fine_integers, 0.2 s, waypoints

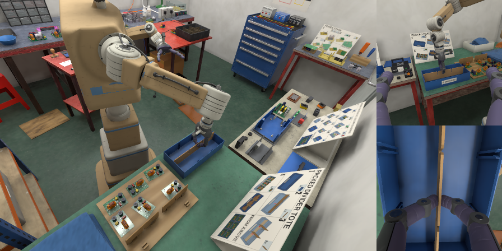R 335 -336 64, -9 3 -100, -31 95 6, 0, tips 0 -7 145, 0 6 146. L 348 106 325, 0 -100 -7, -100 0 -1, 126, tips 0 75 146, 0 -74 147. Base. Camera -57 -823 812, 38 59 -71, 89 -43 12
33506,-33555,6353,4874,-30184,-726,0,0,-738,14522,0,597,14603,34791,10635,32475,12546,-12687,11795,12610,0,7457,14601,0,-7410,14652,0,0,0

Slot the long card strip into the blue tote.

33221,-33620,5911,4884,-30211,-715,23,0,953,13564,0,-2020,13095,34823,10631,32470,12540,-12689,11802,12610,0,7458,14600,0,-7410,14652,2,-8,4
